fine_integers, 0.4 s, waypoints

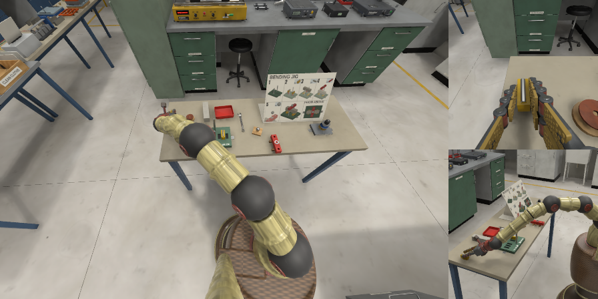R 749 632 803, 81 20 -55, 24 -97 0, 22. Base. Camera 45 205 1556, 51 5 -86, 10 -100 1
74909,63157,80307,-26496,-3162,-14320,2154,0,0,0

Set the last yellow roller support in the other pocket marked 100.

73654,61198,83962,-26520,-3085,-14420,963,4,-3,-1
